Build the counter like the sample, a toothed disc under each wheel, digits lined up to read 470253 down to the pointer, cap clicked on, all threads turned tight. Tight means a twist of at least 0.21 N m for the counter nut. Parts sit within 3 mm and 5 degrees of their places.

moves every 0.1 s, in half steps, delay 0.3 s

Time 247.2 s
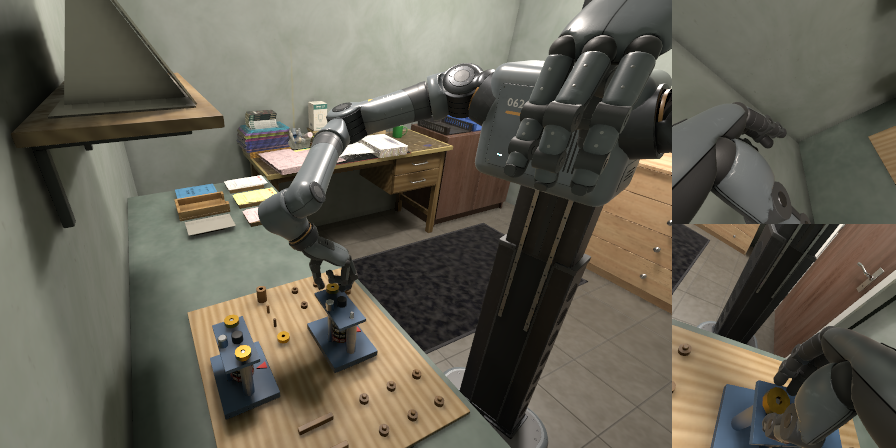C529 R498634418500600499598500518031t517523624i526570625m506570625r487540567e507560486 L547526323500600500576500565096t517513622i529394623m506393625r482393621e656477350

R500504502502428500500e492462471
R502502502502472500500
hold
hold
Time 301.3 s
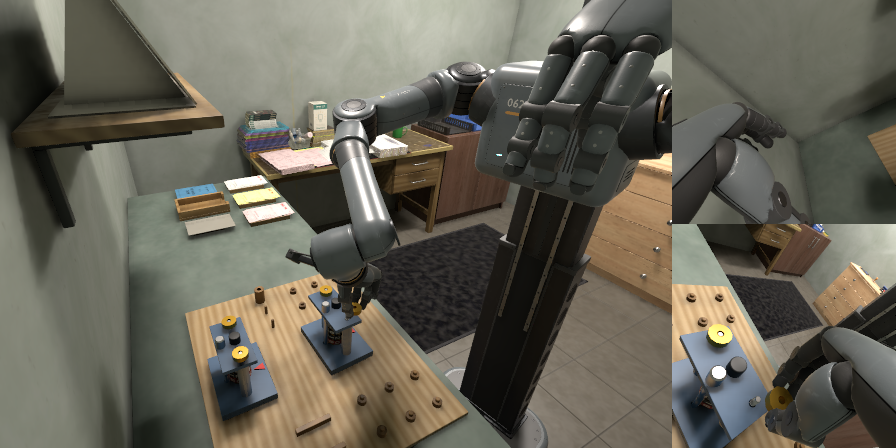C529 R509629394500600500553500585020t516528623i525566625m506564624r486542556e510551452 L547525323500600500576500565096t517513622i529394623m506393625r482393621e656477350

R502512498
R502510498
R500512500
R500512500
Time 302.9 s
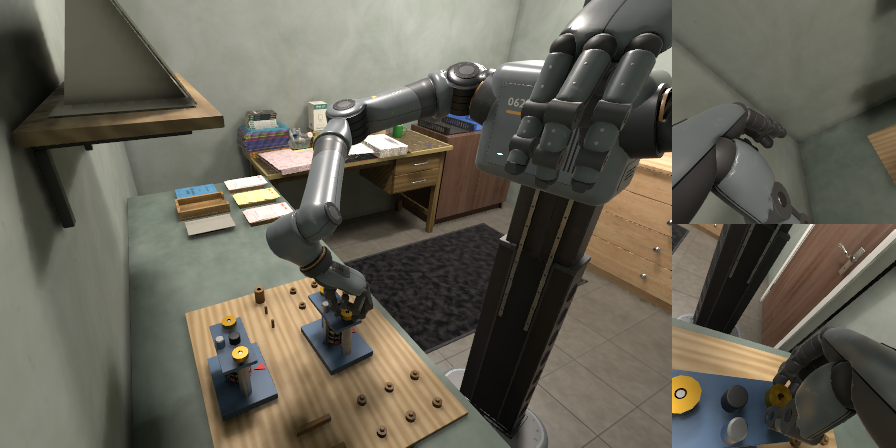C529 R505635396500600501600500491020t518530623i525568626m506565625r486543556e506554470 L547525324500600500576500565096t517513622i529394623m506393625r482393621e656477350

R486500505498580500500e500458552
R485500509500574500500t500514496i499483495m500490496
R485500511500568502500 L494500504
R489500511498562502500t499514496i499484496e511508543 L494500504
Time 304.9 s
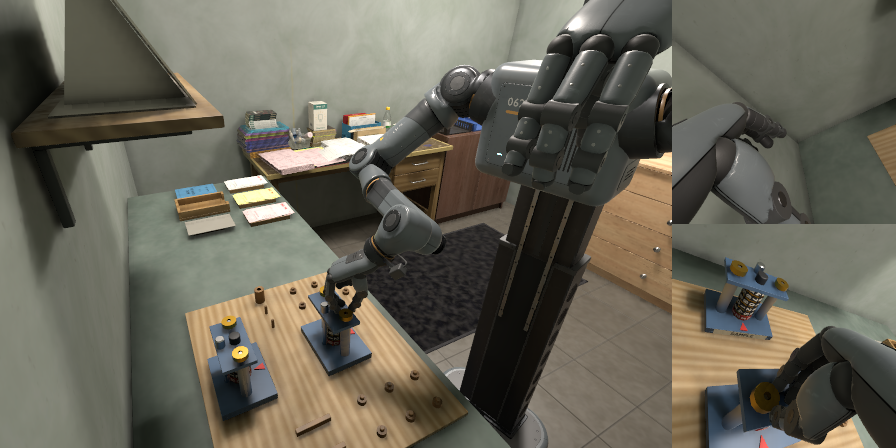C529 R505635400500600500402500520007t514535622i525560624m506555621r486543556e523588485 L546525323500600500576500565096t517513622i529394623m506393625r482393621e656477350

R502482472t503502499i500500499m500506502r500498504
R502476468t503489502i501507500m500514503r500498507
R504482474t503483503i501509500m500516503r500498510
Rt504485502i501510501r500499507
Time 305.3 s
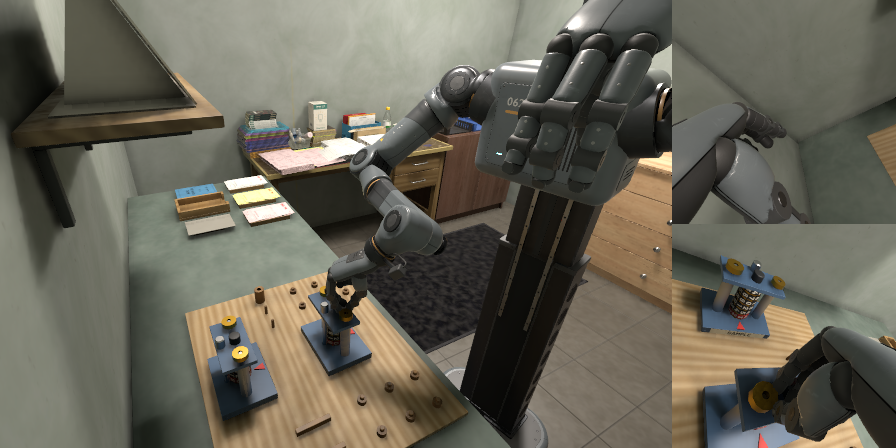C529 R505635400500600501402499521001t513539621i525560625m506553621r486543556e523588484 L546525324500600500576500565096t517513622i529394623m506393625r482393621e656477350

Rt501492501
R500500504 L498498504
hold
R500500504 L498500506
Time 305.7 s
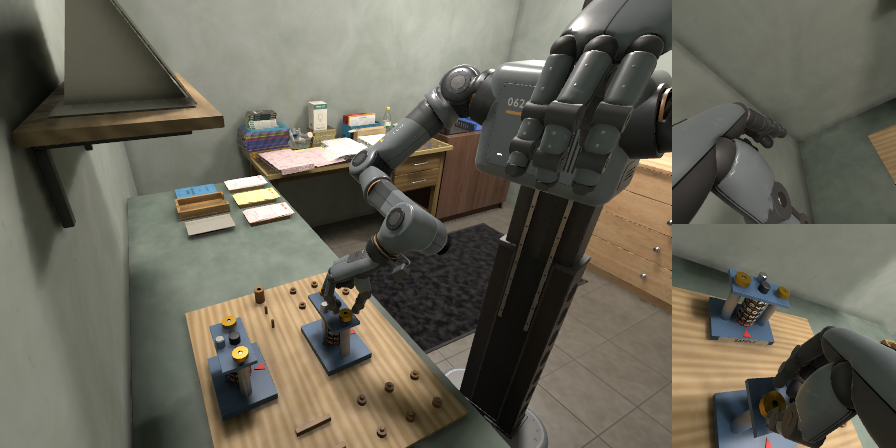C529 R506632395500600500402500521026t516526623i525569625m506569625r487540566e523588480 L547526323500600500576500565096t517513622i529394623m506393625r482393621e657477350

R498502502500480500500
R496510500500438500500
R494512500500404500500e464444583
R494508502500392500500e463430585
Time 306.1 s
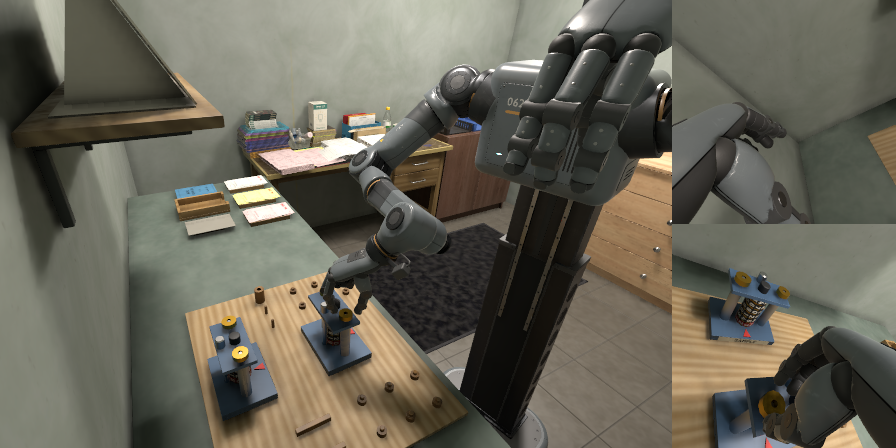C529 R506632395500600500402500520031t517523624i526571625m506570625r487540567e523588480 L546525324500600500576500565096t517513622i529394623m506393625r482393621e656477350

R494502500500390500500e470426576 L500496504
R496500498498390500500
R496500494498394500500t500501500
R497500492500398500500
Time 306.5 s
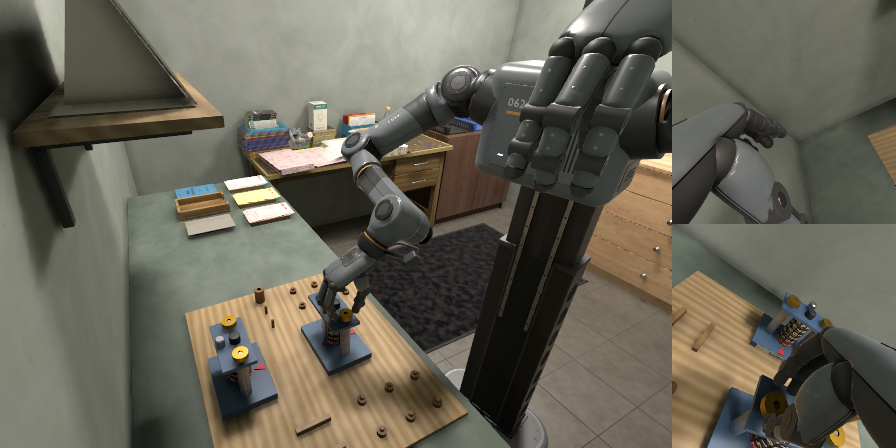C529 R504634395500600501408500461031t517522624i526571625m506570625r487540567e517578495 L546526323500600500576500565096t517513622i529394623m506393625r482393621e656477350

R497498492500404500500e467416489
R496498494498418498500t500502499e468418473
R494498496498432498500t500503499
R494498494498436500500
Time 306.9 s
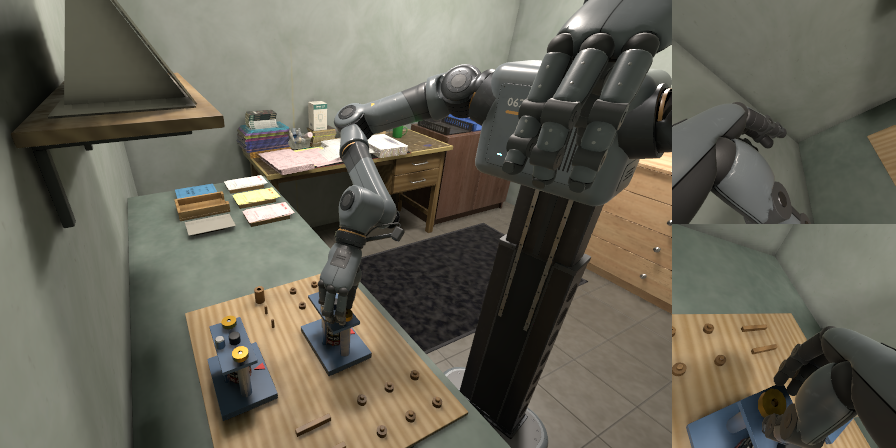C529 R504634395500600502464501407032t517522624i526571625m506570625r487540567e511562504 L546525324500600500576500565096t517513622i529394623m506393625r482393621e656477350

R496498494500436500500
R500498494500436500500t500501500e493504461
R503498492500434500500t500499500
R504500494500424500500
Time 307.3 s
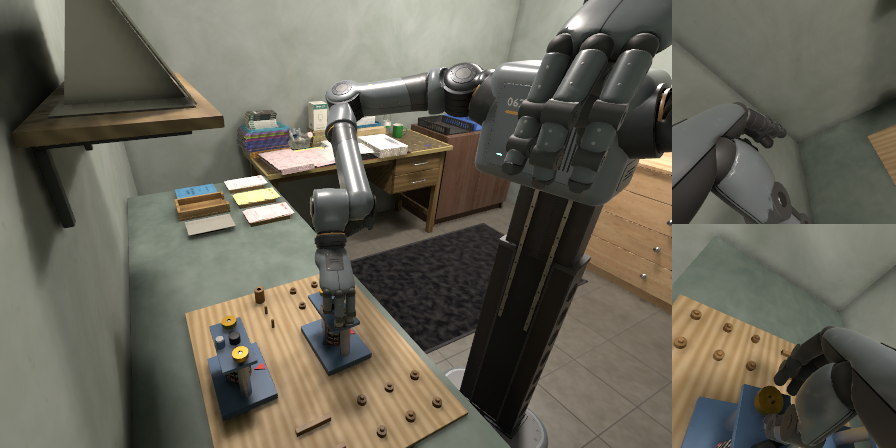C529 R503634394500600500518501402030t517523623i526571625m506570625r487540567e506547497 L546525324500600500576500565096t517513622i529394623m506393625r482393621e656477350

R504498494500408500500
R504500494502396500500
R506500494502392500500
R508500495502392500500e516510397
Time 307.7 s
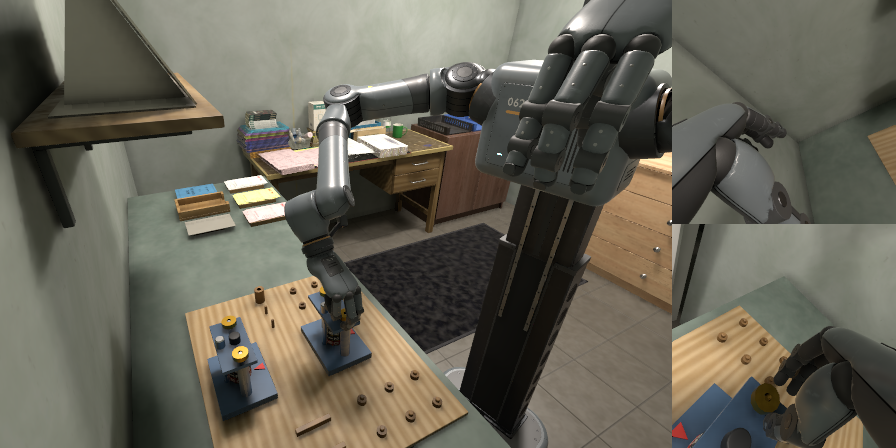C529 R503634392499600500564500423030t517523623i526571625m506570625r487540567e505550487 L546525323500600500576500565096t517513622i529394623m506393625r482393621e656477350

R508500499502390502500e520500397
R506500500502390502500e525498408
R506502502502392502500
R504504504502392504500
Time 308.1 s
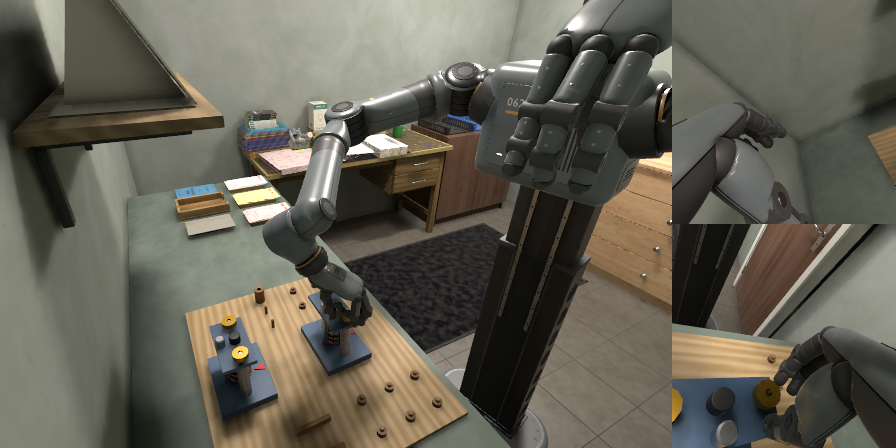C529 R505634391501600499600499492031t517523623i526571625m506570625r487540567e506556467 L546525323500600500576500565096t517513622i529394623m506393625r482393621e656477350

R502506506502392504500i500498500e517492457
R502506504500416502500
R500504502500460502500i500496499
R496502500500490502500i500495499
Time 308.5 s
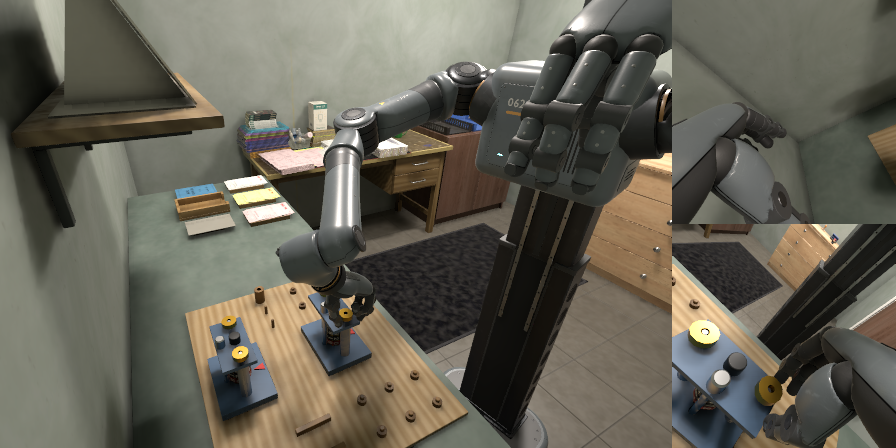C529 R506635392501600500574500567032t517523623i526573625m506570625r487540567e511556451 L547525323500600500576500565096t517513622i529394623m506393625r482393621e656477350

Ri499494499
hold
Ri499493499
hold
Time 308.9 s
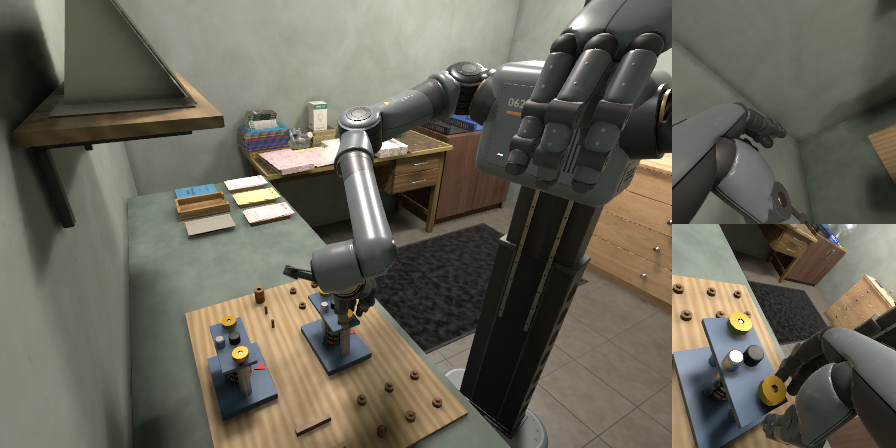C529 R507635392501600500544500590032t517523623i526573625m506570625r487540567e513555448 L547525323500600500576500565096t517513622i529394623m506393625r482393621e656477350

R494498500i499493499
R494490502i499492499
R492486505i499492498
R489496509
R491504511
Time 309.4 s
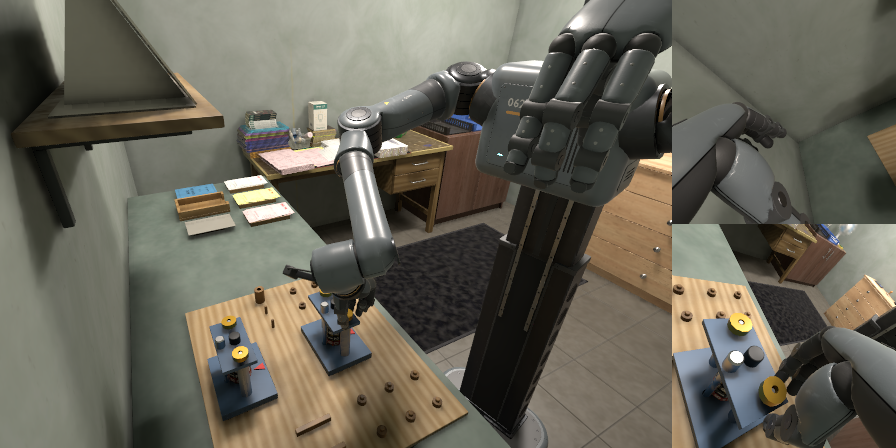C529 R507635393500600500544500590032t517523623i526572625m506570625r487540567e512555448 L547525323500600500576500565096t517513622i529394623m506393625r482393621e656477350

R493506508
hold
Ri500498500
Ri500499500
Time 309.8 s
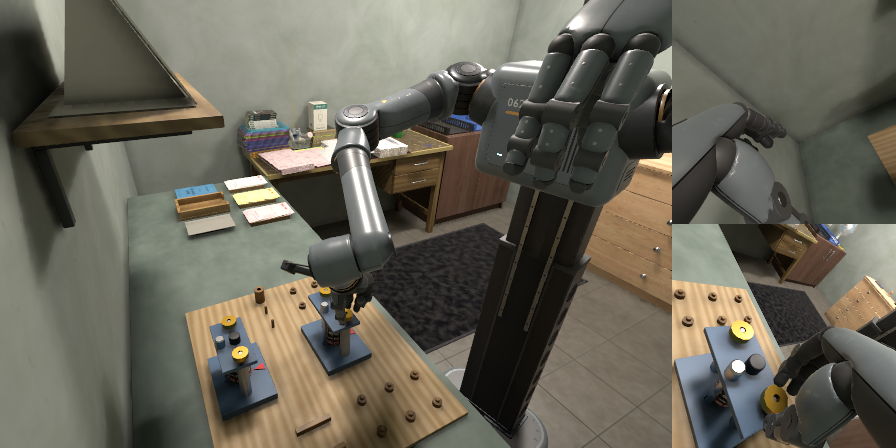C529 R506634395500600500544500590029t517523623i525568624m506570625r487540567e511554450 L547525323500600500576500565096t517513622i529394623m506393625r482393621e656477350

Rt500503501i500502501m500496500
R500502500t500504501i500503501m500495500
R500504500t500504500m500495500
Rt500506500m500495500
R500502500500504500500t500502500i500499500m500499500
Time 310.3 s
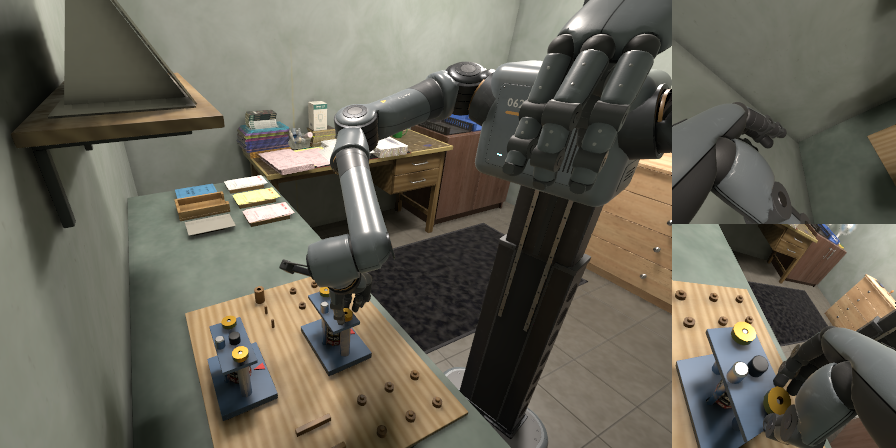C529 R505634395500600500544500590029t517523623i525568624m506570625r487540567e511554451 L546525323500600500576500565096t517513622i529394623m506393625r482393621e656477350

R498500500500518500500t500505499i500497500m500498499r500500499
R498500500500540500500t501509498i500495499m500496498r500500497
R496500498500574500500e493502517
R492500497500600500500t502509497m500495498r500500497
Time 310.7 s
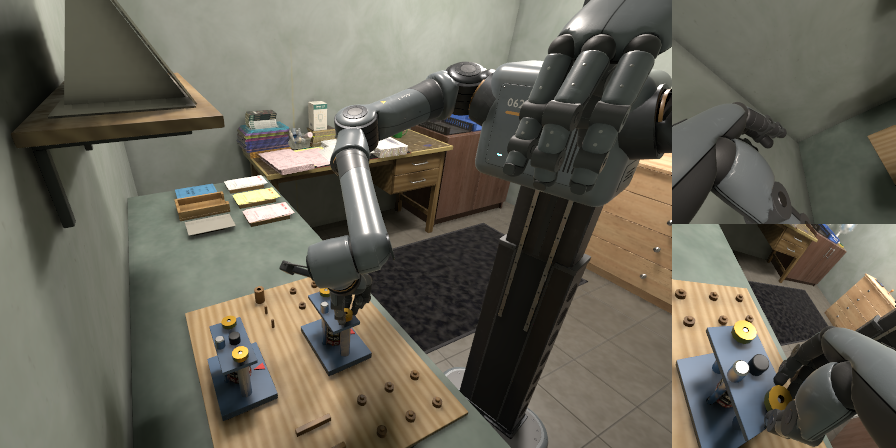C529 R505635395500600500545500589024t517527624i526570625m506565625r487540567e511555451 L546525323500600500576500565096t517513622i529394623m506393625r482393621e656477350

R490500499500612498500t502510497i500495499r500500497
R488498499498614498500t502510497i499493498m500494497r500500497e478500577
R488498501498614500500t502511497i499491498m500493497r500500497e477492591
R488498501498614500500t501510497m500492497r500500497e480488601
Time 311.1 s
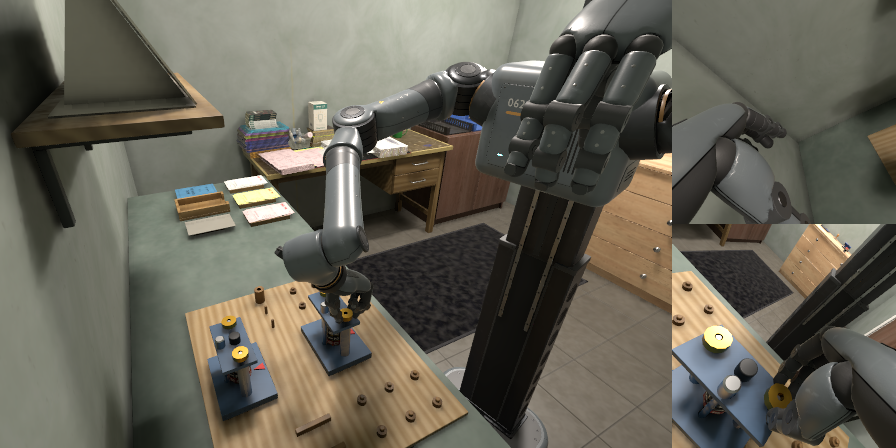C529 R505635394499600500582500557021t516530623i526569625m506565624r487540564e510556455 L547525323500600500576500565096t517513622i529394623m506393625r482393621e656477350

R488498503498614500500t501509498e486482605
R486496503498610500500r500501497
R486498505498602500500
R488498505498596502500i499489498e501458570
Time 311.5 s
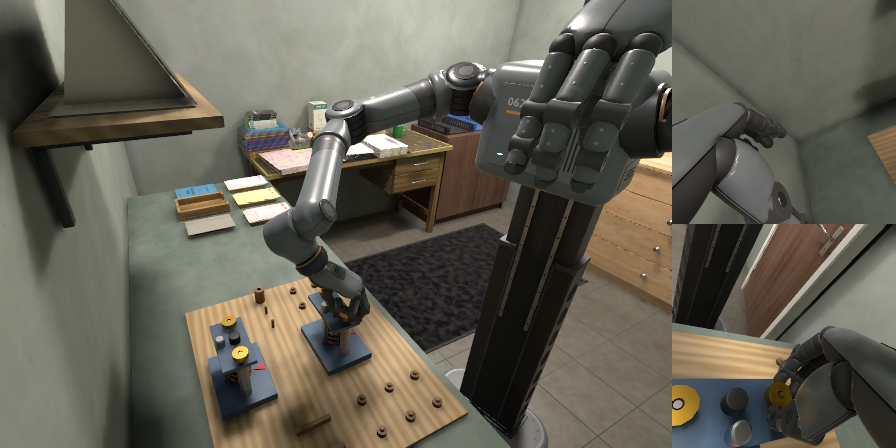C529 R504635395500600501597500475020t517532623i526570625m506565624r487540560e505555473 L547525323500600500576500565096t517513622i529394623m506393625r482393621e656477350

R490498505498584502500i499488497m500495498r500501499e500450550
R492498505498570500500t499507498i499487497e503468538
R494498506498562500500m500501501r500501499e511510541
R496498504498562500500e522552552
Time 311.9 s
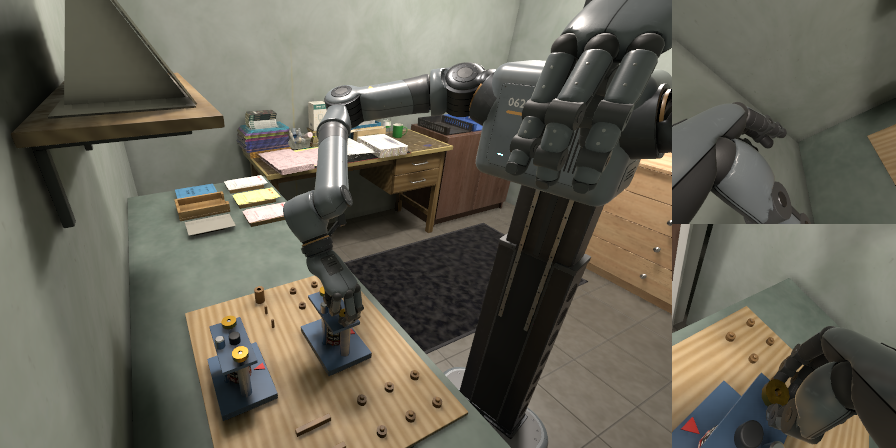C529 R503635395500600501552501415018t518533623i526572625m506562623r487541557e505549492 L547525323500600500576500565096t517513622i529394623m506393625r482393621e656477350

R496498506498570500500i499488497m500499500e532578553
R495496508498580502500m500499499 L498500502
R495496508500590502500
R496498506500600502500
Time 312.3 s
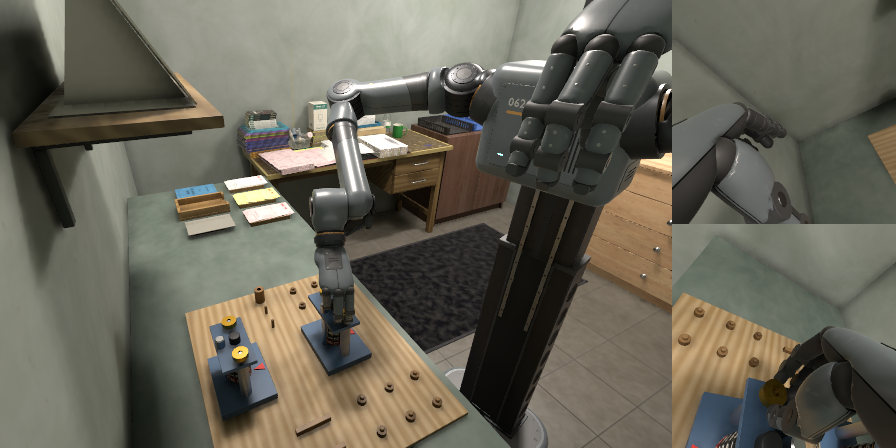C529 R503635396501600501505501400016t517532623i526571625m506560623r486542556e507550501 L547525323500600500576500565096t517513622i529394623m506393625r482393621e656477350

R498498506500610502500
R504498504498612502500t501510497i499491498m500498500e530584450
R506498500500614502500
R510498497500614500500m500498500e529568408
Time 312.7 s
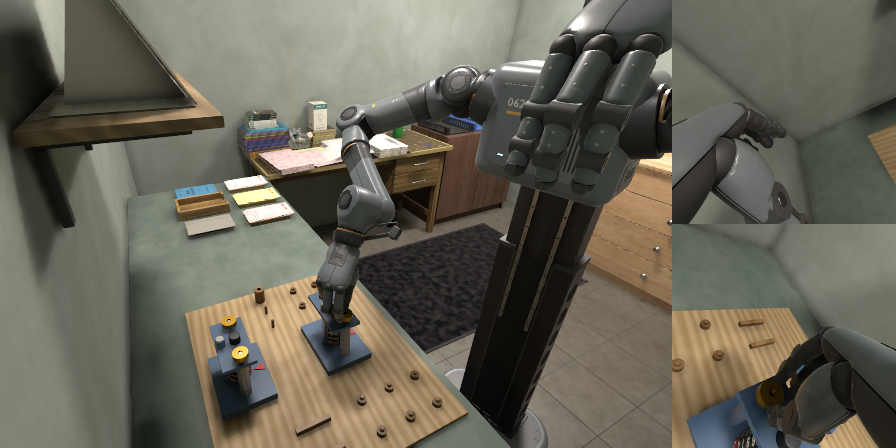C529 R502635398501600501443502418014t517533623i525568624m506559622r486542556e515568506 L547525323500600500576500565096t517513622i529394623m506393625r482393621e656477350

R510498495502594500500t503510497i500498500m500498500e523546413
R509500493502550502500
Ri500498500m500496499 L500502496
R502504498500502500500t506501501i500500501m500499500r500500501 L498500502
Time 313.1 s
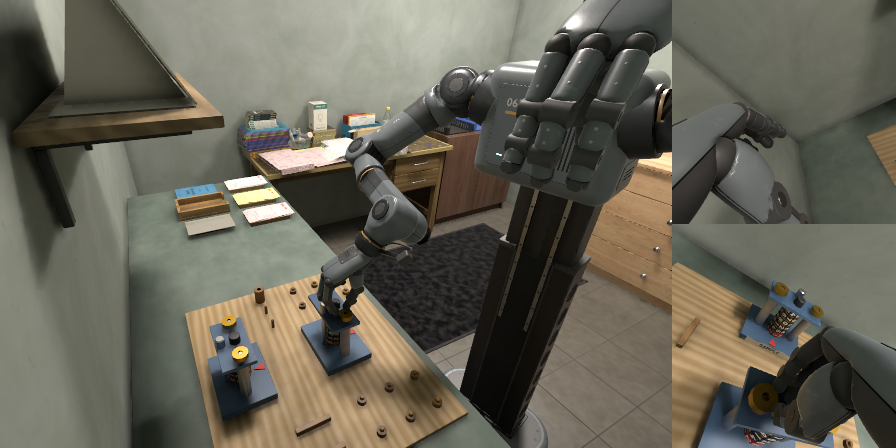C529 R503635399501600499401501489006t513536622i525560623m506558622r486542556e521584493 L546525324500600500576500565096t517513622i529394623m506393625r482393621e656477350

Rt505497502i500501500m500502501r500500502
Rt504498502m500501501r500499503
R503500488t503498501m500501501r500499503
R508488479t503493502i500503501m500505502r500499504
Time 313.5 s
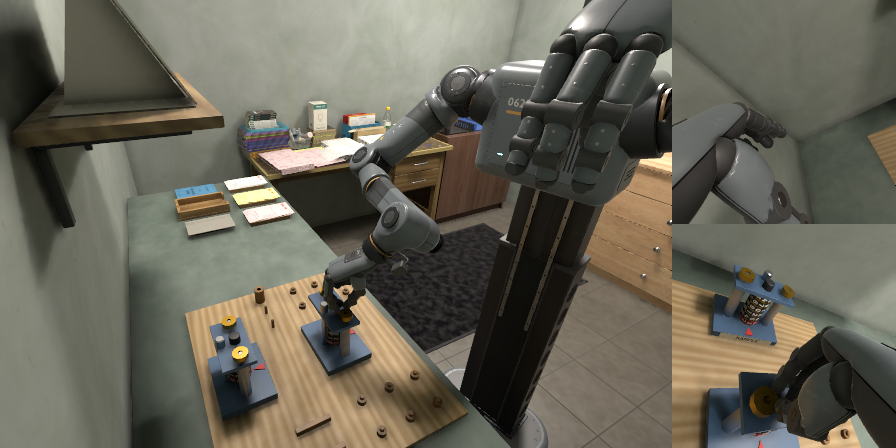C529 R504634399499600500401499512001t513541620i525561624m506556622r486542556e523587487 L547525324500600500576500565096t517513622i529394623m506393625r482393621e656477350

R510482473t503486502i501507501m500511501r500499506
R508484479t504486502i501508501m500512501r500500506
Rt502490501r500499505
Ri500503500
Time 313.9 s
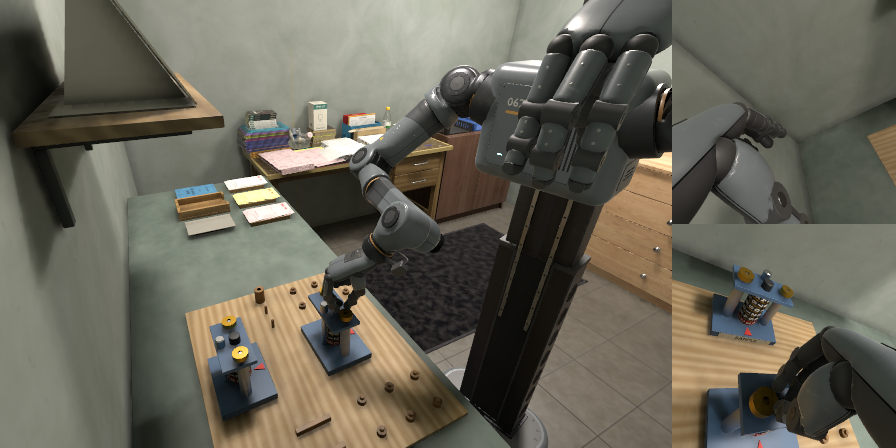C529 R505634398500600500401500512006t512538622i525562624m506558624r487541560e523588485 L546525324500600500576500565096t517513622i529394623m506393625r482393621e656477350

Rm500502500
hold
R500500502
hold
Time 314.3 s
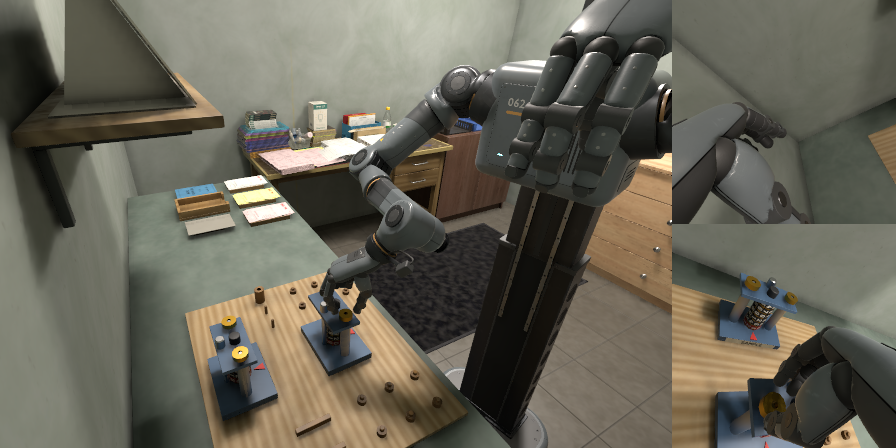C529 R506632395500600500401500512029t517524624i526570624m506569625r487540566e523588483 L547526323500600500576500565096t517513622i529394623m506393625r482393621e656477350

R500500500
hold
R500500500
hold
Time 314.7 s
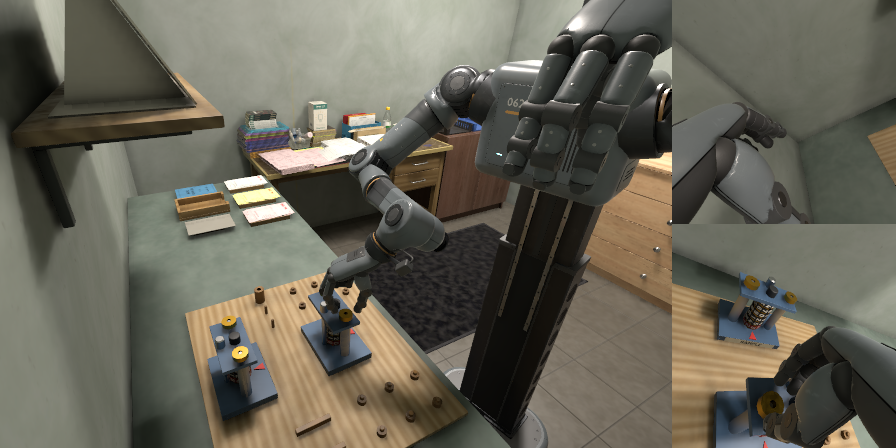C529 R505632396500600500401500512030t517523624i526570624m506571625r487540567e523588483 L546525323500600500576500565096t517513622i529394623m506393625r482393621e656477350

hold
hold
R500500500500496500500
R498504500500460500500
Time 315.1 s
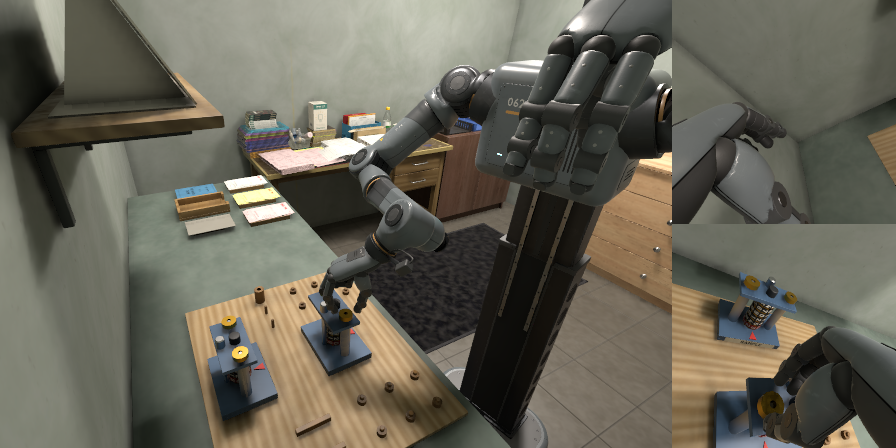C529 R505632396500600500401500512030t517523624i526570624m506571625r487540567e523588483 L546525323500600500576500565096t517513622i529394623m506393625r482393621e656477350

R494512502500414500500e468450576
R494512502500390500500e463428589
R494506502500384500500e468420582
R494502500500382500500
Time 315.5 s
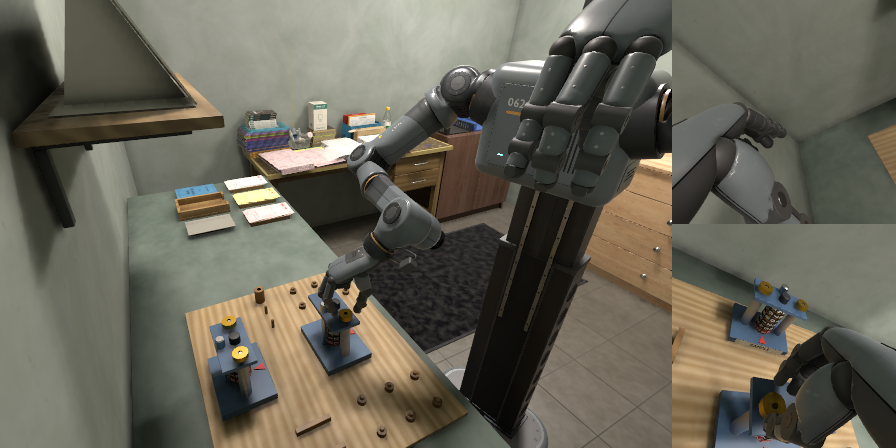C529 R505632395500600500400500491030t517523624i526570624m506571625r487540567e522586486 L547526323500600500576500565096t517513622i529394623m506393625r482393621e656477350

R496502496500384500500
R497498492498396500500
R497498492498412498500
R496498496498422498500
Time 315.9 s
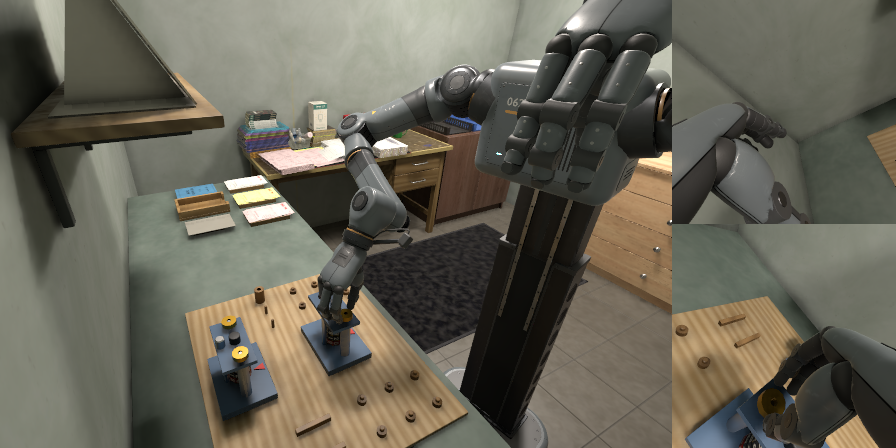C529 R504634396500600502443501418031t517523624i526570624m506571625r487540567e515570503 L546525324500600500576500565096t517513622i529394623m506393625r482393621e656477350

R496498496498428500500
R496498496498432500500t500502499
R496498494500434500500
R500498494500430500500t500501500
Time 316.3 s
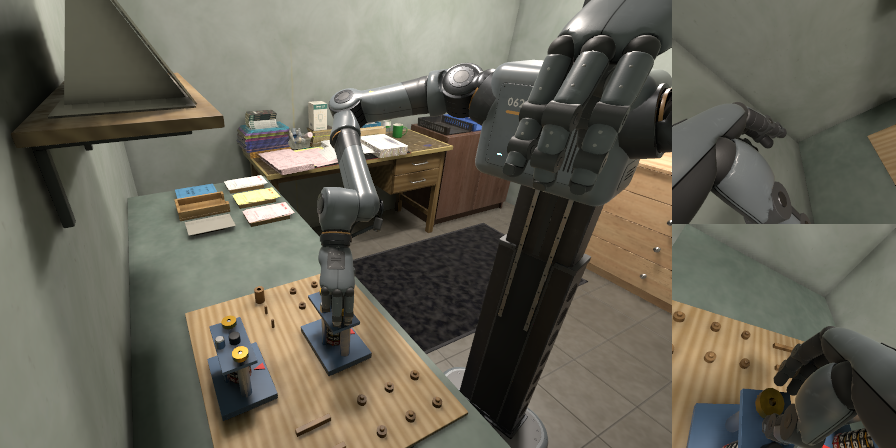C529 R503634394500600501504501400032t517522624i526570624m506571625r487540567e508554501 L546525323500600500576500565096t517513622i529394623m506393625r482393621e656477350

R505500492500416500500
R505498492500402500500t500499500
R504498494502392500500
R506500494502386500500
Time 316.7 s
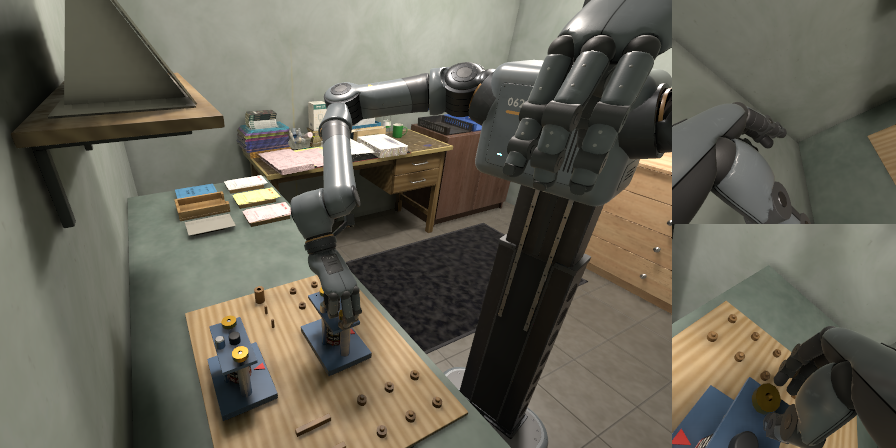C529 R503634393499600500553501415030t517524623i526570624m506571625r487540567e505549492 L546525323500600500576500565096t517513622i529394623m506393625r482393621e656477350

R508500495502384500500
R508500497502384500500e522504393
R508500501502384502500e524494402
R508502503502382502500
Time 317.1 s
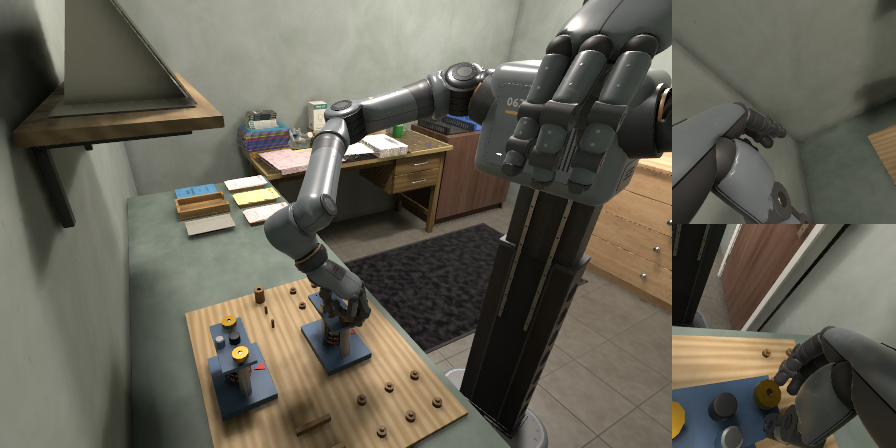C529 R504634392500600499598500481031t517523623i526570624m506571625r487540567e506556474 L546525323500600500576500565096t517513622i529394623m506393625r482393621e656477350

R506506506502382502500i500499500
R503508508502388504500
R500506504502428502500e510494479
R496504500502472502500i500496500
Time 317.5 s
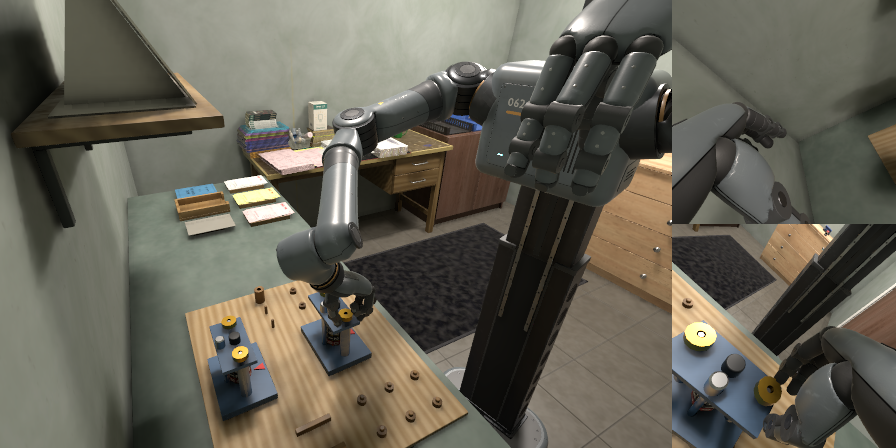C529 R506634391501600499577500563032t517523623i526572625m506571625r487540567e510556454 L547525323500600500576500565096t517513622i529394623m506393625r482393621e656477350

R494504500i500495500
hold
R498502498i499494499
R498500498498502500500i499494499
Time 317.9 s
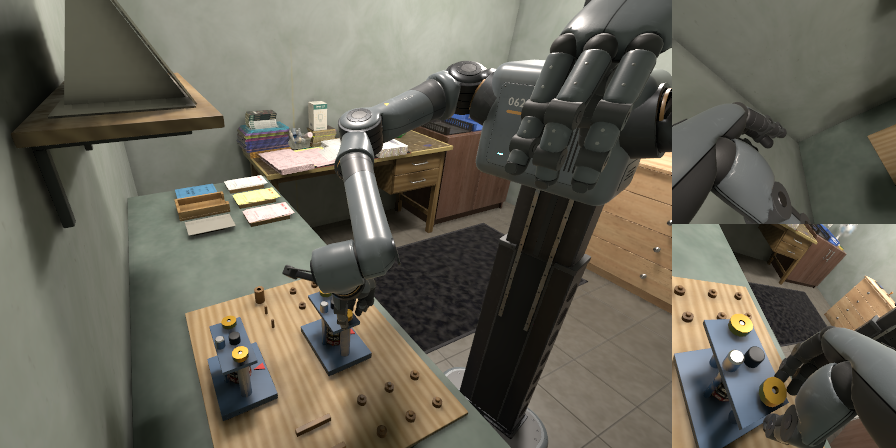C529 R507635393500600501543499590032t517523623i526574625m506571625r487540567e513556448 L547525324500600500576500565096t517513622i529394623m506393625r482393621e656477350

Ri499493499
R498498496
R498492496i499493499
R496488502i499493498
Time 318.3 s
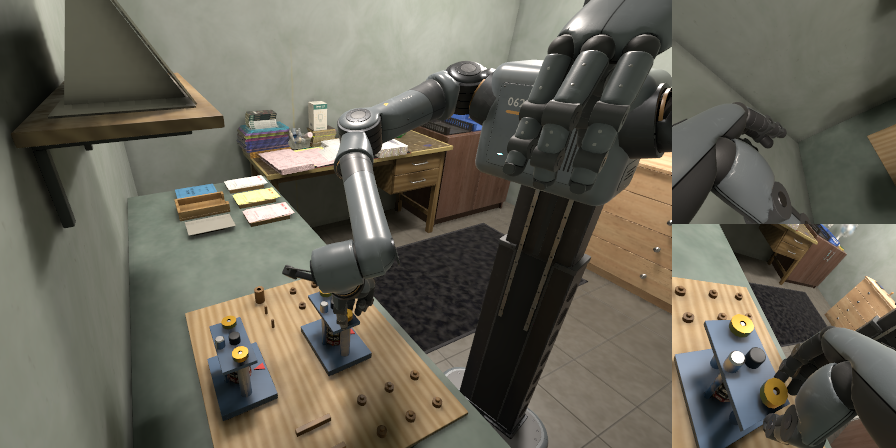C529 R507635393500600501543499590032t517523623i526573625m506571625r487540567e513556448 L547525323500600500576500565096t517513622i529394623m506393625r482393621e656477350

R491488509i499492498
R491494513
R493504508
R498510504
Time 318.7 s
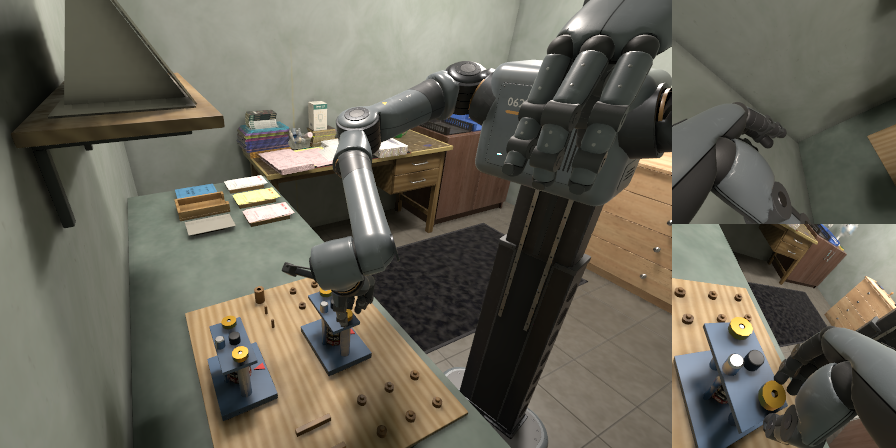C529 R506634394500600500543500590031t517523623i526571625m506571625r487540567e512555449 L546525323500600500576500565096t517513622i529394623m506393625r482393621e656477350

R500506500i500500499
Ri500501500
Ri500502500
Ri500502501
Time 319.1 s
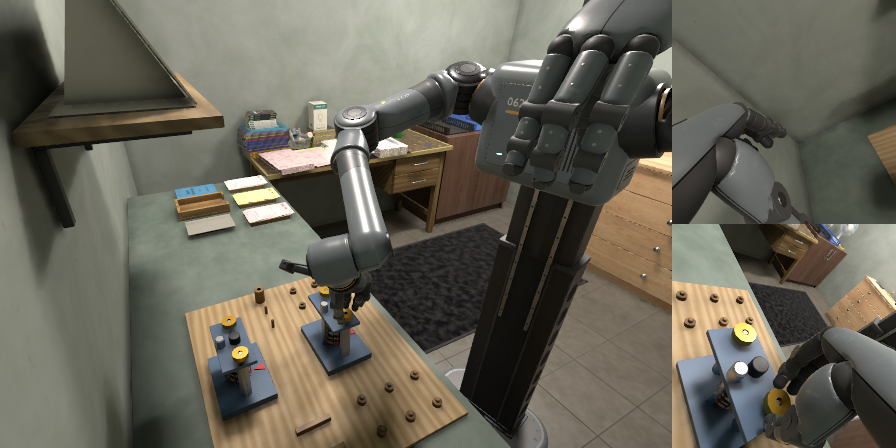C529 R505634395500600500543500590028t517523623i525565624m506571625r487540567e511555451 L546525323500600500576500565096t517513622i529394623m506393625r482393621e656477350

R500502500t500504500i500503501m500495500
Ri500503501
R500504502m500495500
Rt500503500m500495500
R498500500500508500500i500498500m500499500
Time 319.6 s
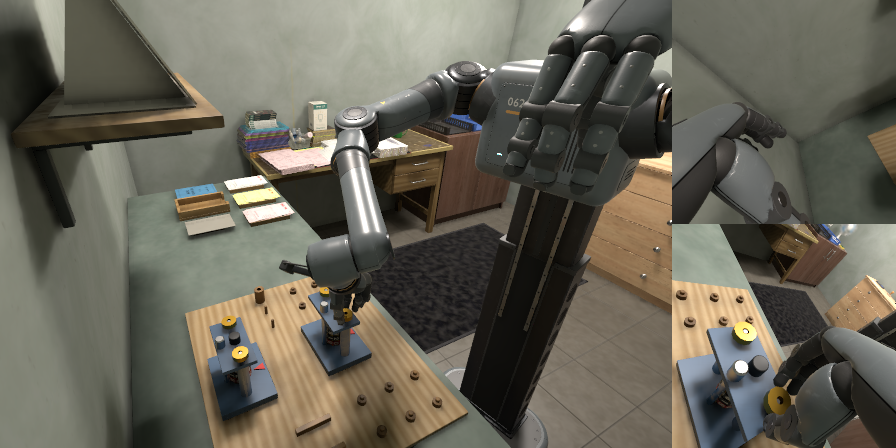C529 R505634395500600500544500590029t517524623i525568624m506570625r487540567e511555451 L546525323500600500576500565096t517513622i529394623m506393625r482393621e656477350

R498500500500524500500t501508498i500495499m500497498r500500498
R496502498500550500500t501513497i499493499m500494497r500500497e497502508
R494500498500584500500t501508498i500497499m500495498
R492500497500606500500i500497499r500500497
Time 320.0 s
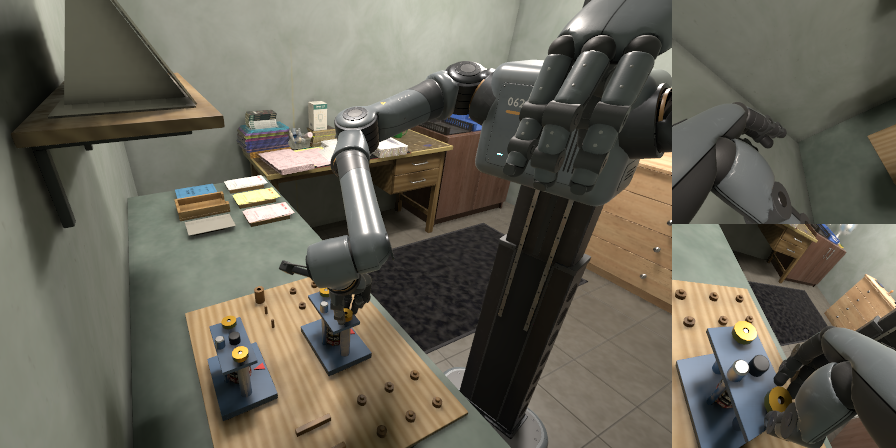C529 R505635395500600500546500589025t517526623i526570625m506566625r487540567e511555451 L547525323500600500576500565096t517513622i529394623m506393625r482393621e656477350

R490500497500614500500t502507498i500495499m500494498r500500497e479502563
R488498499498616500500t502508498i499493498m500493497e476498582
R486498499498614500500t501508498i499492498m500492497r500500497e479494597
R484498501498614500500e484488605
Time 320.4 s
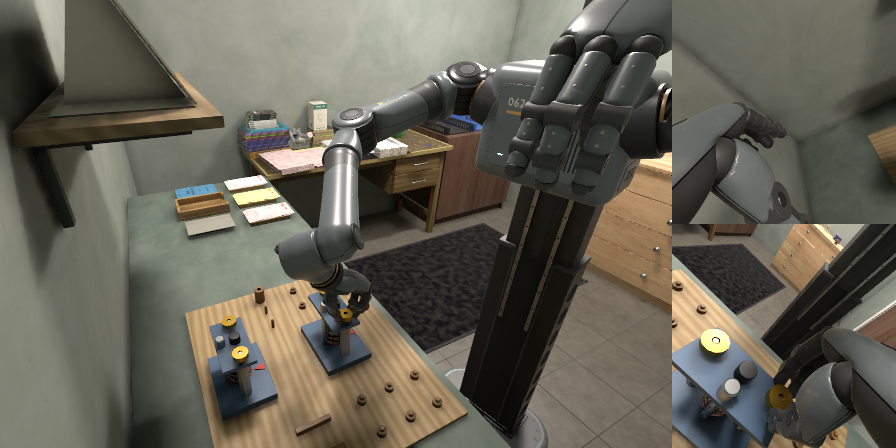C529 R505635395500600500586500551022t516529623i526569624m506566625r487540564e510557457 L547525323500600500576500565096t517513622i529394623m506393625r482393621e656477350

R484498503498616500500i499490498r500500497e490480608
R484498503498610500500t499506498
R487498507498598500500r500501498e500466582
R489498509498590502500e501456566
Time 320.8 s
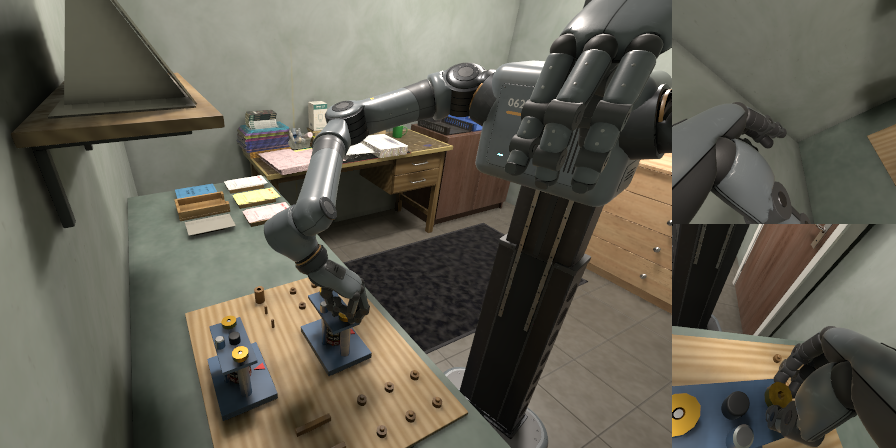C529 R504635395500600501595500469021t518531622i526571625m506566624r487540560e505556476 L547525323500600500576500565096t517513622i529394623m506393625r482393621e656477350

R489498509498580502500e502456550
R489498509498570500500t499505499r500501499e507482543
R491498509498564500500i499490498e516526547
R495500512500566500500i499488497m500496498r500501499e530566556 L494500504
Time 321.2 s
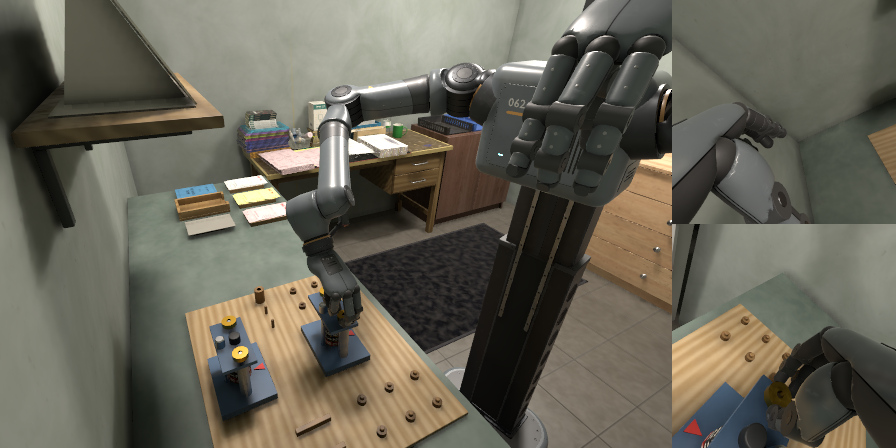C529 R503635395500600501548501412021t518532622i526572625m506566624r487541558e505549493 L547525323500600500576500565096t517513622i529394623m506393625r482393621e656477350

R499498514500576500500t500505499i499485496m500498500r500501499e538582553
R499498512498586502500i499486497m500499501
R499498510498596502500t500503499i499487497m500498500
R503498508500606502500i499485497 L504498502
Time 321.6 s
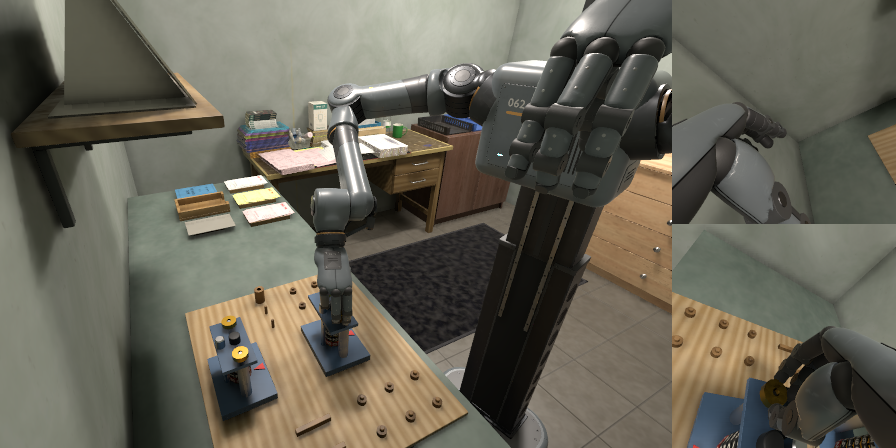C529 R502635396501600501499501400016t517533622i526572625m506560622r487542557e508553503 L546526323500600500576500565096t517513622i529394623m506393625r482393621e656477350

R505498508500614502500t501503500i499485497m500497500e535588461
R508498507500616502500m500498500e533582436
R510498503500614500500t501505499e532576416
R512498499500612500500t501507498m500498499e532564402
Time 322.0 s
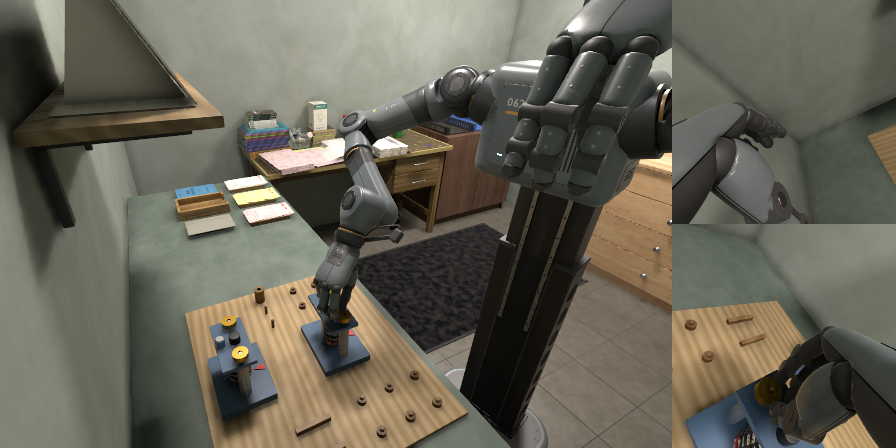C529 R502635398501600501434501424011t517536621i526569625m506558622r486543556e517572506 L546526323500600500576500565096t517513622i529394623m506393625r482393621e656477350

R510500497502580502500t502507498m500495498e524540424
R508504501504536500500t503504499i500499500m500497499r500500501
R504504500502508500500t503498501i500502501m500501501r500500502
Rr500499503
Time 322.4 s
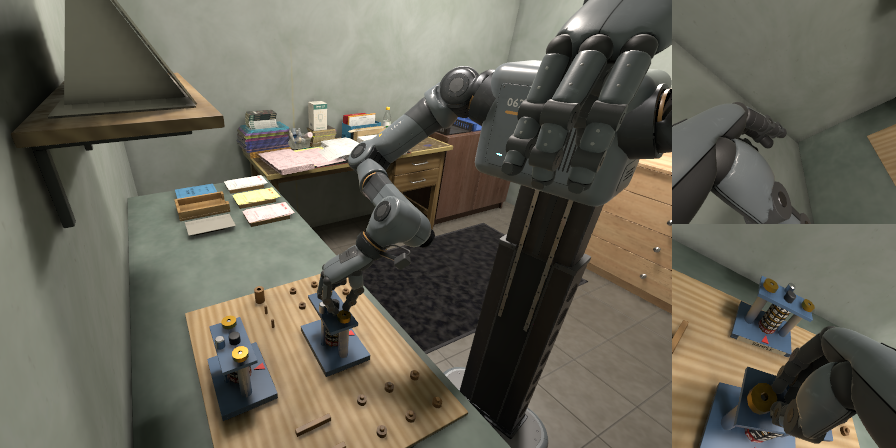C529 R503634398501600499400501500005t515537621i525559623m506559623r486543556e524588490 L546525324500600500576500565096t517513622i529394623m506393625r482393621e656477350

Rt502498501m500501501r500499503
R503496488t501497501i500501500m500503501r500499503
R504486474t501491502i500505501m500508502r500499505
R504484474t502486503i501509501m500512502r500499506
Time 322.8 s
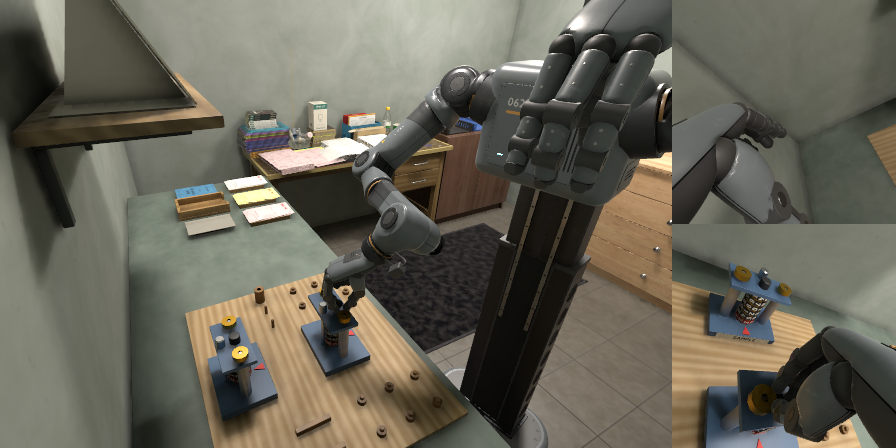C529 R504634399500600500401500516003t516539621i525560624m506556623r487542558e525590485 L547525324500600500576500565096t517513622i529394623m506393625r482393621e656477350

R501490484t503488502m500511501r500499505
R500496496r500499504
Ri500502500r500500502
hold
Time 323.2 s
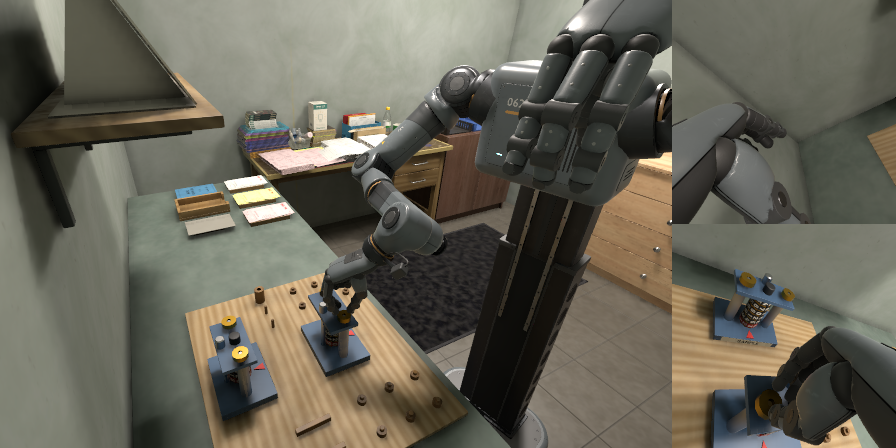C529 R504632395500600500401500515016t516531623i525565624m506563624r487541563e525590482 L547525323500600500576500565096t517513622i529394623m506393625r482393621e656477350

hold
hold
R500502500500494500500
R498508500500456500500
